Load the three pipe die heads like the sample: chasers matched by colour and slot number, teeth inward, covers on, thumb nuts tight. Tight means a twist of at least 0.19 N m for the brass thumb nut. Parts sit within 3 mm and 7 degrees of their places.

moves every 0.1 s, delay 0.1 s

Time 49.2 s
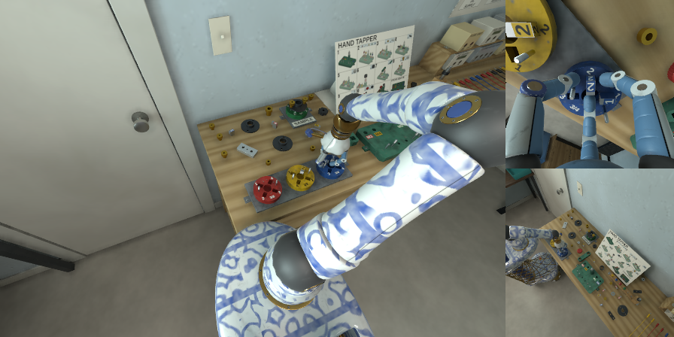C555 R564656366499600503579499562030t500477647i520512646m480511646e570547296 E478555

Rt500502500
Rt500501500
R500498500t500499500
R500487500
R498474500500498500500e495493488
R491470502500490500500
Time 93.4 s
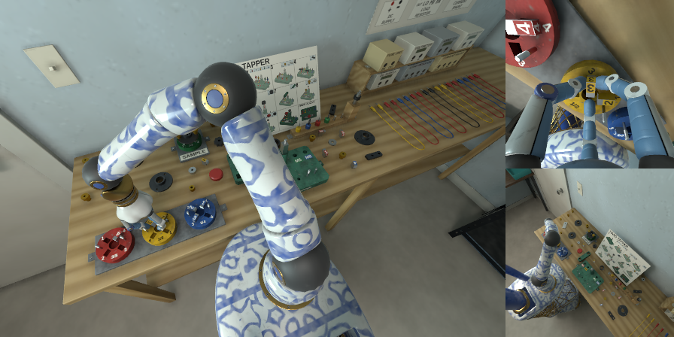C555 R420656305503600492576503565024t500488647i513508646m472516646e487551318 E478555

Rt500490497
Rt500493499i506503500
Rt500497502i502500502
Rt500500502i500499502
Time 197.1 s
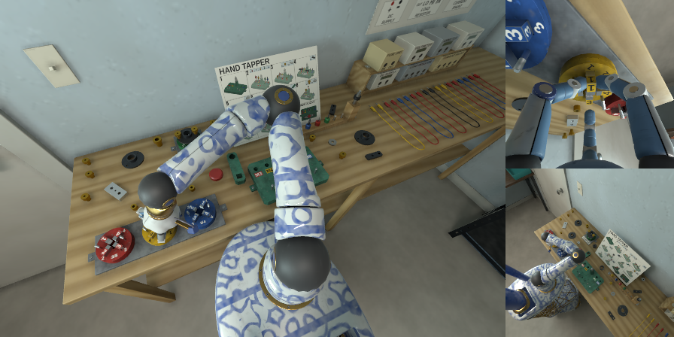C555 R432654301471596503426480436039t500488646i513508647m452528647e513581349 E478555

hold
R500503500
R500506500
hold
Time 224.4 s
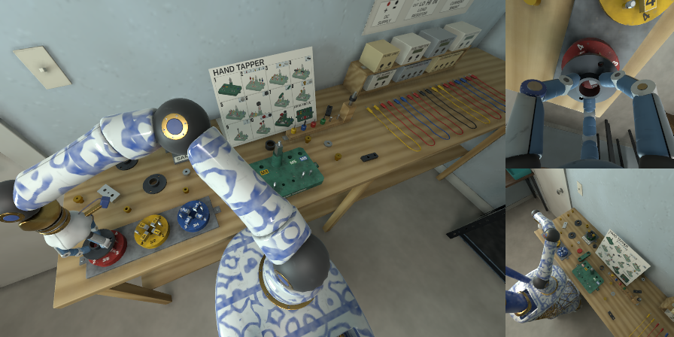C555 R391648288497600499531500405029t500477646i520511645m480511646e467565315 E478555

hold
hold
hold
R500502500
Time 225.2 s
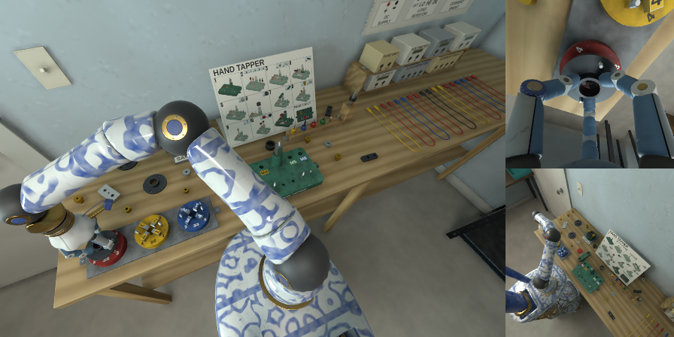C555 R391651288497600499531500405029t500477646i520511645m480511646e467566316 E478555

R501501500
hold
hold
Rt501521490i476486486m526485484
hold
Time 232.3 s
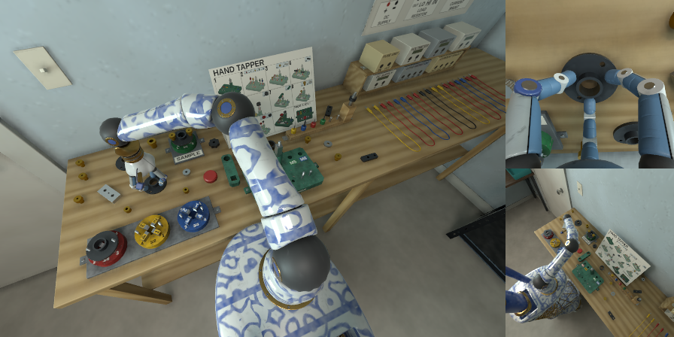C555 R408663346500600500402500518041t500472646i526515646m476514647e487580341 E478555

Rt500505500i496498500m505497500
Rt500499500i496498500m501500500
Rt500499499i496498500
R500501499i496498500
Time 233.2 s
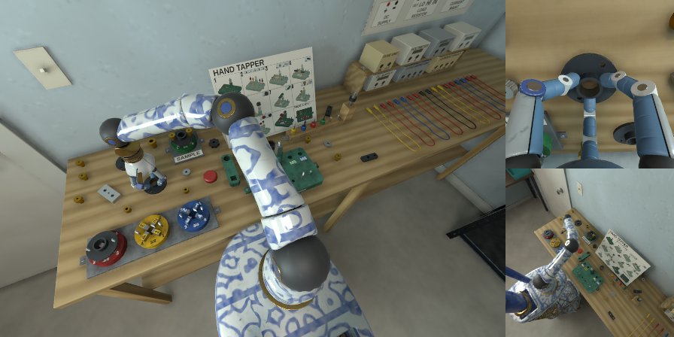C555 R408663346500600500402500518030t500477646i519512646m480512646e487580341 E478555

Rt500516493i482489490m521487488
Rt500515494i483489491m520488490
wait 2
R500488500
R500475500
R501464498500501501500t500516493i482490490m521487488
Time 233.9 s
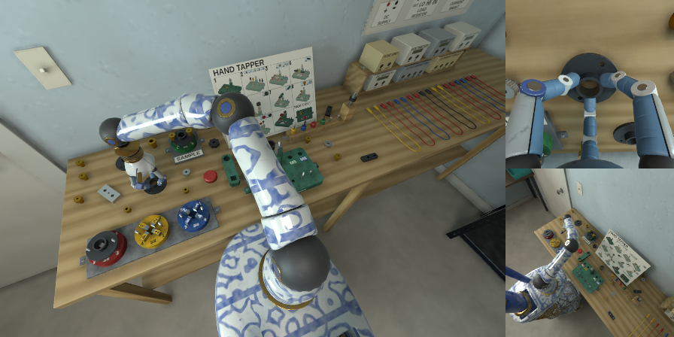C555 R408662345501600500402500518030t500477646i520511646m481512647e487579340 E478555

R503461493500504500500i481491490
R506464477500514500500t500519491i478490488m523485486e508476490
R510471461500524500500t500521490i476488486m525484484e510472486
R513480449500531500500t500522489i475487485m526483483e510468481
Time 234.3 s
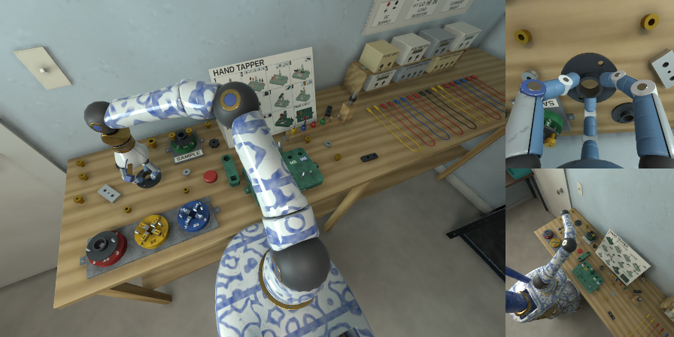C555 R409647341500600500404500527030t500477646i520511646m481512647e490570337 E478555

R515488443500536500500
R515495440499538500500
R516498441499537500500
R514499450499532500500e501478475
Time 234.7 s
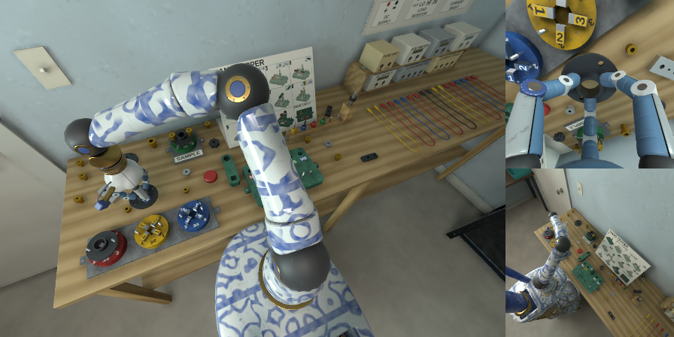C555 R415641318500600502429499570029t500477646i520511646m481512647e493555327 E478555

R510501460499525500500
R506507475498516500500
R504512487499508500500
R502509495i475488486
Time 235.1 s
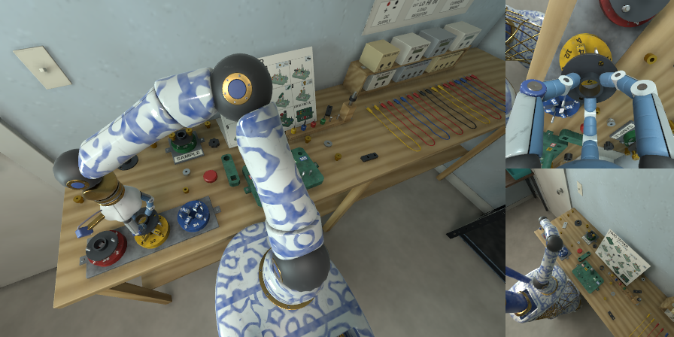C555 R420642302501600501459499591029t500477646i520511646m481512647e493548318 E478555

R500502498499501500500
hold
R500499500500500500500
hold
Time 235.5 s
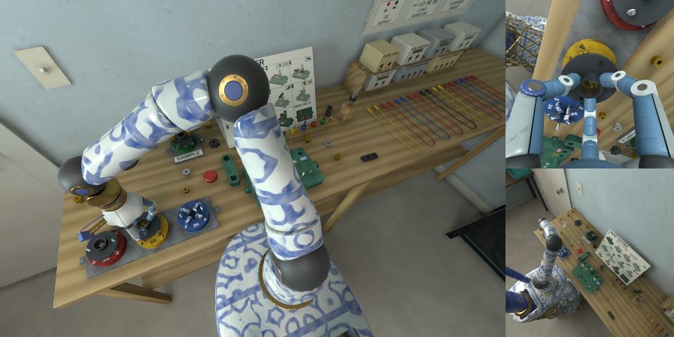C555 R420645300501600500462500593029t500478646i520512646m481512647e492548318 E478555

R501501501500503499500
R501503501500507499500
R501503501
R501502501
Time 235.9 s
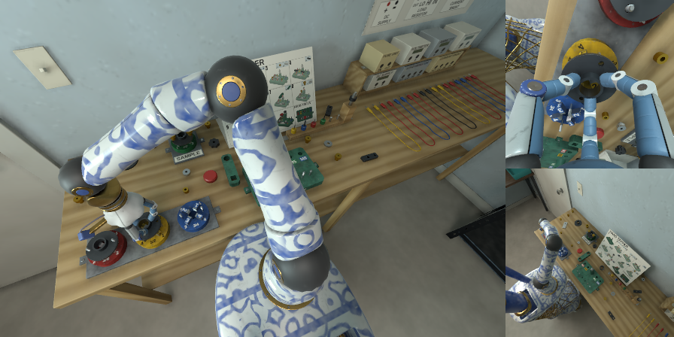C555 R421646300502600501468500595029t500478646i520512646m481512647e491548317 E478555

R500502501
R500503500
R500503499
R500503499
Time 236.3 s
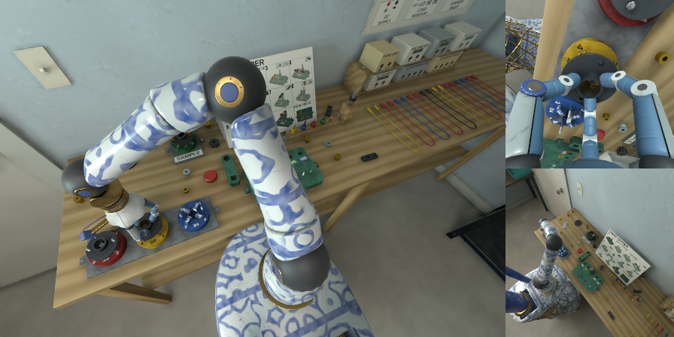C555 R421647301502600501468500595029t500478646i520512646m481512647e491549318 E478555

Ri474489486
hold
R501499500
hold
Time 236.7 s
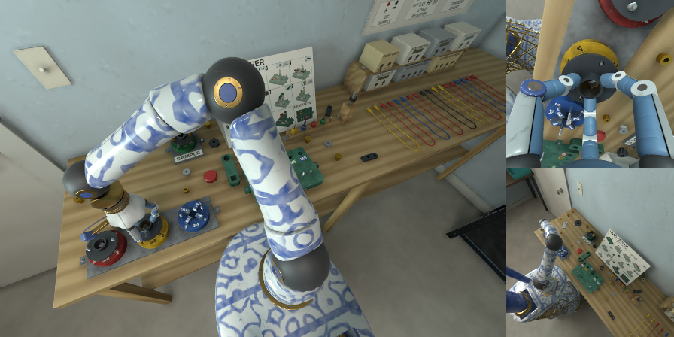C555 R421648300502600501468500595029t500478646i519512646m481512647e490549318 E478555

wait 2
R500502500
R500506500
R500506500
R500504500
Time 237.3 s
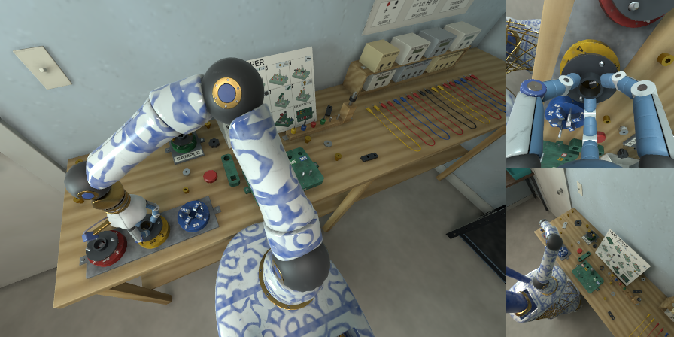C555 R421650300502600501468500595029t500478646i519513646m481512647e490549318 E478555

R500502500
hold
R501500500
hold
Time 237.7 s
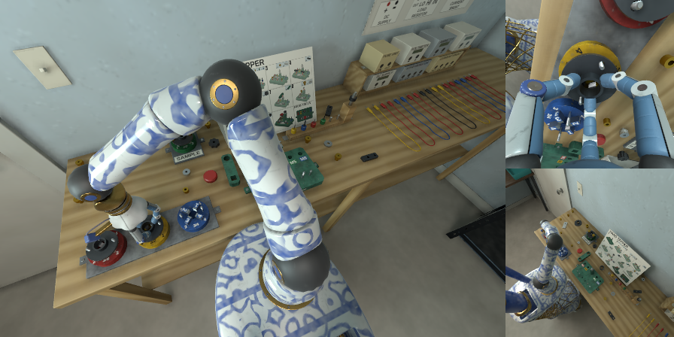C555 R421651300502600501468500595029t500478646i519513646m481512647e489550318 E478555

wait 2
Rt500511495i487493494m515491493
R500500500t500501500i499500500m501500500
Rt500499500i501500500m499500500
Rt500498500i501501500m499500500
Ri501501500m499500500
Rt500498500i502501500m498501500
R500500500t500494500i505503500m493503500
Ri506503500m493503499
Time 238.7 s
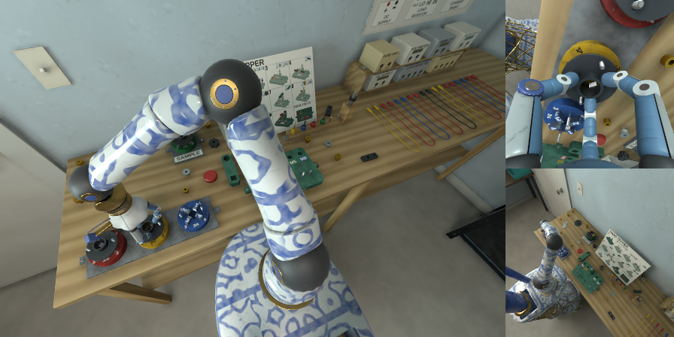C555 R421651300502600501468500595034t500475646i521514646m479513647e489550318 E478555

Ri507502500m493503499
Ri506501500m498501499
Rm500500501
Rm501499501
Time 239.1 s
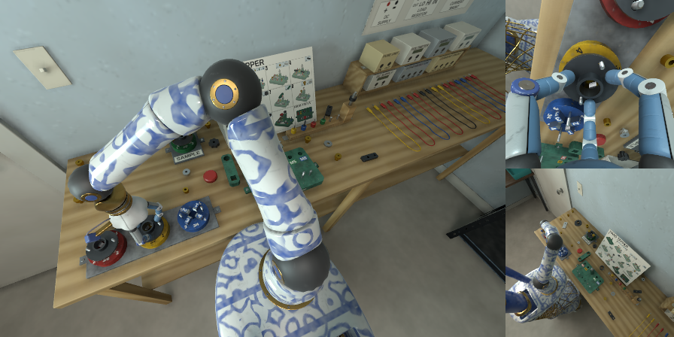C555 R421651300502600501468500595047t500469646i527516646m472516646e489550318 E478555

Rt500500501i501500501
hold
Ri498500501m501500500
R500494500t500493500i505503500m495503500e502500502
R500483501t500491500i505504500
R503478508500501500500t500494500i504503500
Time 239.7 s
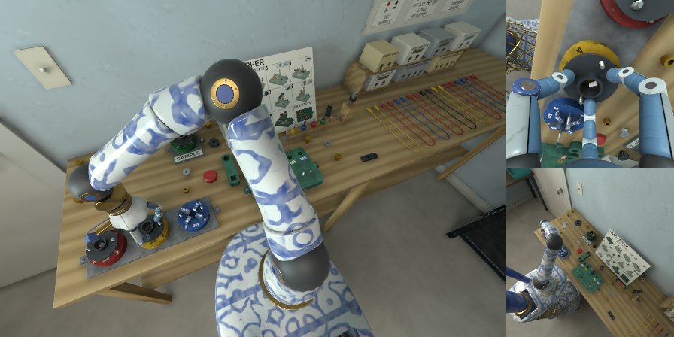C555 R421650301502600501468500595049t500468647i530517647m472516647e490550319 E478555

R506483519i500501500
R510491534500502499500
R515496549500502499500e521503515
R518499558500503500500e524506518
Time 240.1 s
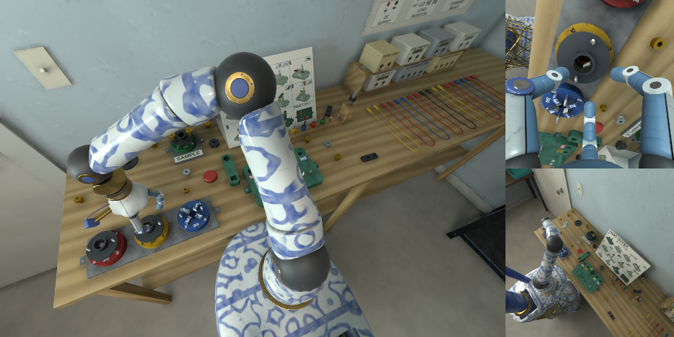C555 R423644309502600501469500595060t500462647i533519647m468519647e496548319 E478555

R519500563500503500500e523507518
R519500562500503500500e520508517
R519500561501503500500e518510516
R517500553501502500500
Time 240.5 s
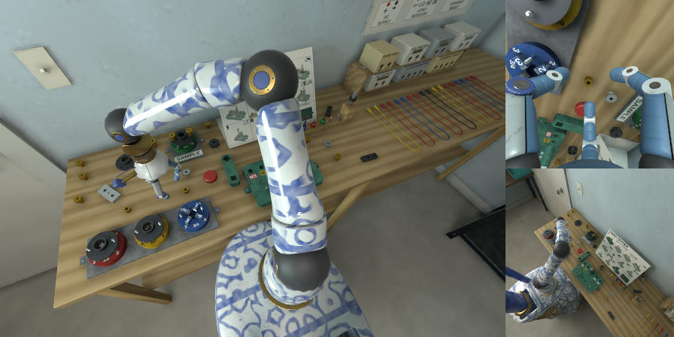C555 R430643334501600499473501596059t500462647i533519647m468519647e505551327 E478555

R512500541501502500500
R508500525
R503500510
hold
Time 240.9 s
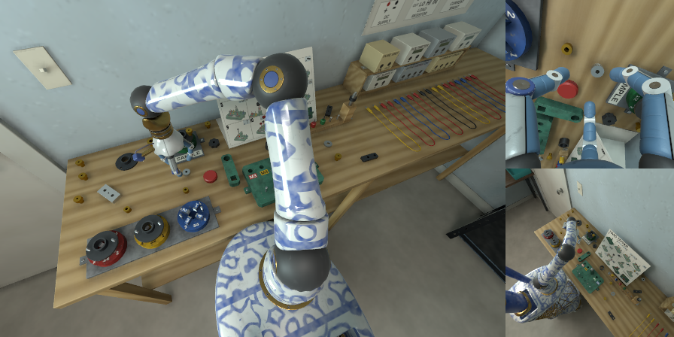C555 R435643351501600500476501597059t500462647i533519647m468519647e509554332 E478555

hold
hold
hold
B500503500
B500510500
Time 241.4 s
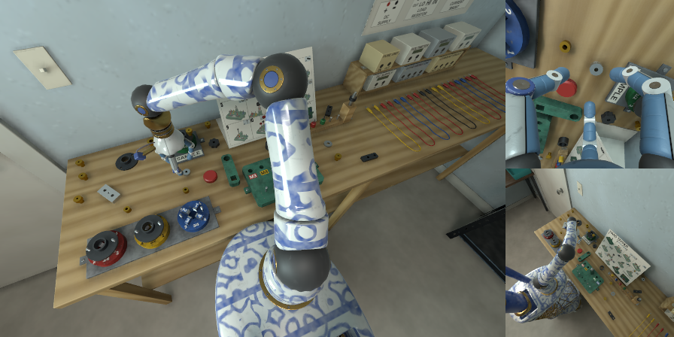C555 R436643352501600500476500597059t500462647i533519647m468519647e509554332 E478555

B500517500
R499500500 B500523500
B500529500
B499536500
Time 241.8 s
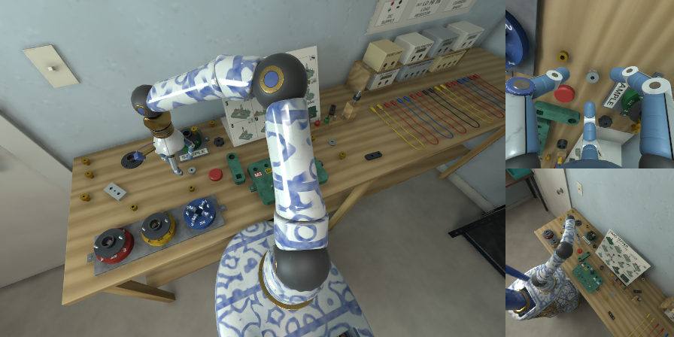C555 R436643352501600500476500597059t500462647i533519647m468519647e508554331 E478555

B499541500
B499545500
B500549500
B500552500
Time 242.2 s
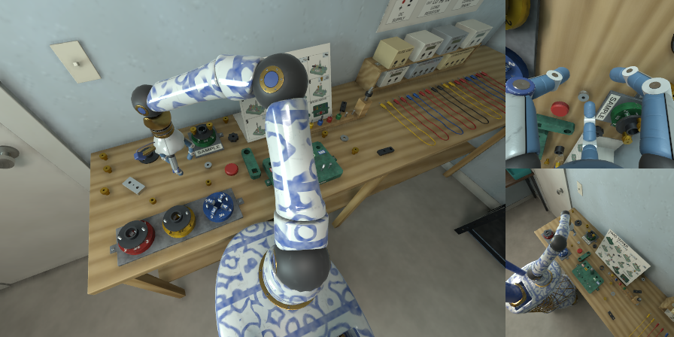C555 R436643353501600500476500597059t500462647i533519647m468519647e509554332 E478555

B499553500
B499553500
B499553500
B500552500
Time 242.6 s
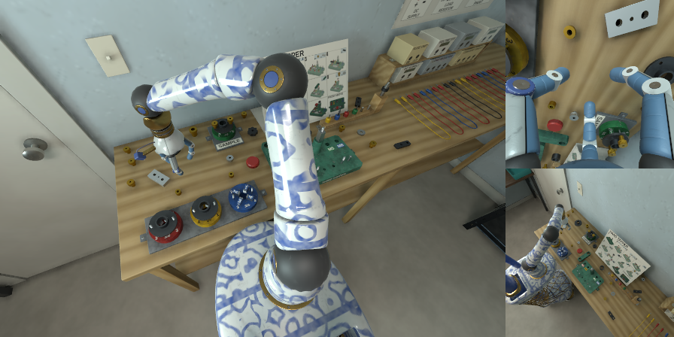C555 R436643353501600500476500597059t500462647i533519647m468519647e507554330 E478555

B500550500
B499546501
B499542500
B500537500
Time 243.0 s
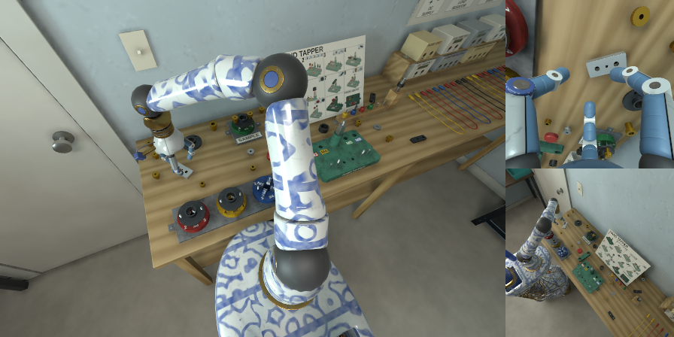C555 R436643353501600500476500597059t500462647i533519647m468519647e510554331 E478555

B500532500
B500525500
B500519500
B500512500
